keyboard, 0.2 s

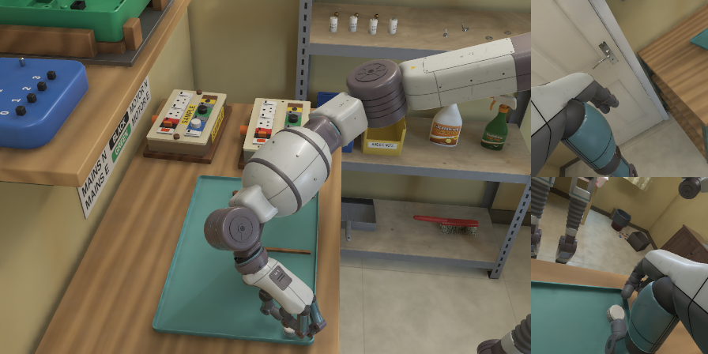R 55 928 670, 3 100 -3, 81 -4 -58, 23, tips 24 28 133, 25 88 135, 9 54 93. L 148 663 210, 0 100 0, 99 0 -12, 119, tips 21 14 152, 30 -130 154, 6 -130 154. Base. Camera 953, 0 63 78, 100 -1 0

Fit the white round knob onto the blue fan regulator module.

R> f8 x1
